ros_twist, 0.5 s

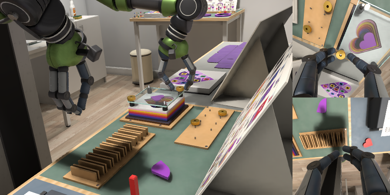R 406 -176 172, 0 0 -100, -1 -100 0, 7, tips 0 -13 145, 12 11 146, -12 11 146. L 451 228 83, 10 2 -99, -95 -28 -10, 30, tips 0 24 146, 12 -23 147, -12 -23 147. Base. Camera 850 -637 414, -48 80 -36, 87 49 -8

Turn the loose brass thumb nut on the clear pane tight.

right_twist: {linear: {x: 0.001, y: 0.000, z: 0.000}, angular: {x: 0.00, y: 0.00, z: 0.00}}
right_gripper: {position: 0.007}
right_thumb: {thumb_x: 0.000, thumb_y: 0.000, thumb_z: 0.000}
right_index: {index_x: 0.000, index_y: 0.000, index_z: 0.000}
right_middle: {middle_x: 0.000, middle_y: 0.000, middle_z: 0.000}
left_twist: {linear: {x: 0.005, y: -0.002, z: 0.000}, angular: {x: -0.05, y: 0.04, z: 2.15}}
left_gripper: {position: 0.029}
left_thumb: {thumb_x: 0.000, thumb_y: 0.000, thumb_z: 0.000}
left_index: {index_x: 0.000, index_y: 0.000, index_z: 0.000}
left_middle: {middle_x: 0.000, middle_y: 0.000, middle_z: 0.000}
cmd_vel: {linear: {x: 0.000, y: 0.000}, angular: {z: 0.000}}
